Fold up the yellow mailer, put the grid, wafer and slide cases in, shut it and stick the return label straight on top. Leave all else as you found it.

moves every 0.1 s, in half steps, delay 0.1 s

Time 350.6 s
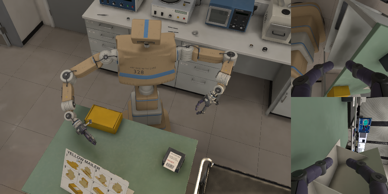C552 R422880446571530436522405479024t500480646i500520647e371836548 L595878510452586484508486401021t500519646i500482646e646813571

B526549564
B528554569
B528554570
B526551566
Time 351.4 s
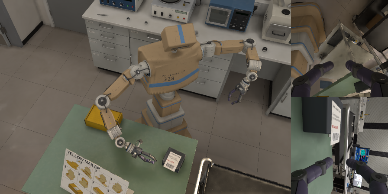C552 R518879415588531463529405488024t500480646i500520647e436836493 L660879533459585469540486410021t500519646i500482646e685813610

hold
hold
hold
hold
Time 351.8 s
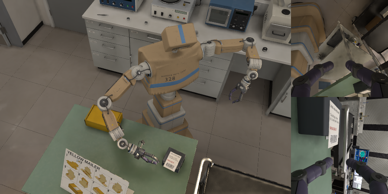C552 R517880415588531464529405488024t500480646i500520647e437836492 L659879533459586468541486410021t500519646i500482646e686813610

hold
hold
hold
R516518501t500505500i500495500
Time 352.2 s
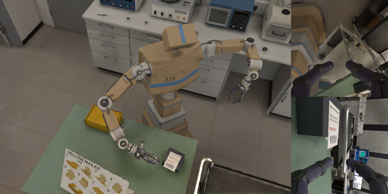C552 R518880415588531463529405488024t500480646i500520647e437836492 L659879533459586469541486410021t500519646i500482646e686813610

R536540500
R546550500500498500500i500495500
R544544499t500505500i500495500
R546530492i500495500
